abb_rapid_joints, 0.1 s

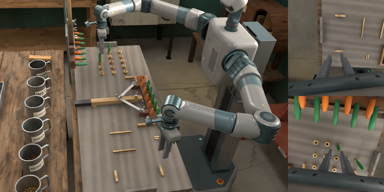R joints 89 49 -85 81 -91 93 -147, 682 -384 130, -1 1 -100, 0 -100 -1, 30. L joints 115 75 -111 105 -83 92 -141, 517 513 181, 0 -1 -100, 19 -98 1, 34. Torso joints 740. Base. Camera 861 1321 1204, -21 -74 -64, -97 21 8
T_ROB_R: MoveAbsJ [88.7,48.6,-85.4,81.1,-90.9,93.3,-147.3], vmax, fine, tool0;
T_ROB_R: g_MoveTo 30.3;
T_ROB_L: MoveAbsJ [115.5,75.1,-110.9,104.6,-82.7,91.7,-140.7], vmax, fine, tool0;
T_ROB_L: g_MoveTo 34.1;
Set_torso [740.5];
Set_base [0.0,0.0,0.0];

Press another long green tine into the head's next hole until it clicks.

T_ROB_R: MoveAbsJ [88.7,48.3,-85.5,79.1,-91.6,92.9,-149.1], vmax, fine, tool0;
T_ROB_L: MoveAbsJ [115.5,75.2,-110.9,104.6,-82.7,91.7,-140.7], vmax, fine, tool0;
Set_base [0.1,0.1,0.0];
